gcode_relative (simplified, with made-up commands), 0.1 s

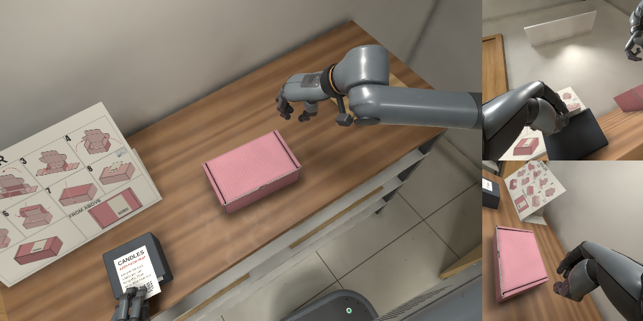R 556 -72 191, 9 0 -100, 75 65 7, 16, tips 17 31 124, 25 63 124, 6 63 124, -13 40 67. L 365 404 77, 84 -32 -43, -46 -1 -89, 0, tips 17 -44 122, 24 -57 124, 6 -60 124, -13 -41 58. Base. Camera 158 202 858, 46 -15 -88, -43 -90 -7

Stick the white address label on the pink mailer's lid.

T1 G91 G1 X0.0 Y0.0 Z0.0 A0.0 B0.0 C0.0 S16.1
T2 G91 G1 X-0.8 Y0.0 Z0.8
